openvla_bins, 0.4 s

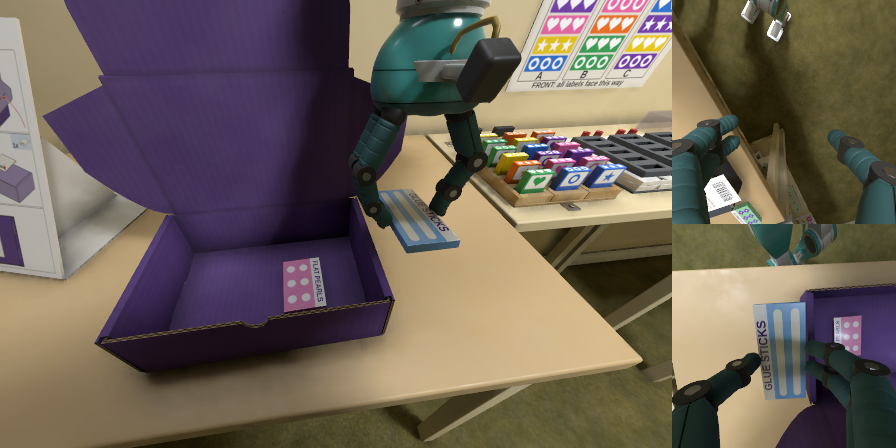R 75 -20 249, 2 84 54, -99 9 -10, 44, tips 0 -32 145, 12 29 147, -12 29 147. L -390 176 -29, 1 76 65, -30 62 -72, 90, tips 0 54 146, 12 -53 146, -12 -54 146. Base. Head -42 42. Camera 1036, 0 -74 -67

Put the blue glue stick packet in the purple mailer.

50 147 131 156 125 131 59 128 128 128 128 128 128 128 128 128 128 128 128 128 128 128 183 128 128 128 128 128 128 128 128 128 128 128 128 128 128
